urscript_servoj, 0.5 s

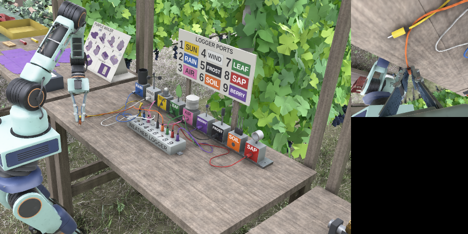R joints -17 43 28 108 -30 71 4, 319 159 52, -28 -49 -83, 86 -51 1, 11. Torso joints 367. Base. Camera -453 -1362 922, 60 66 -45, 76 -65 5
servoj([-0.2888, 0.7444, 0.4923, 1.8928, -0.5164, 1.2365, 0.0730])
rq_move(234)
set_torso([0.367])
set_base([0.000, 0.000, 0.0000])

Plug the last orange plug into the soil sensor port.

servoj([-0.0976, 0.4144, 0.4703, 1.8625, -0.2371, 1.3918, 0.1430])
rq_move(255)
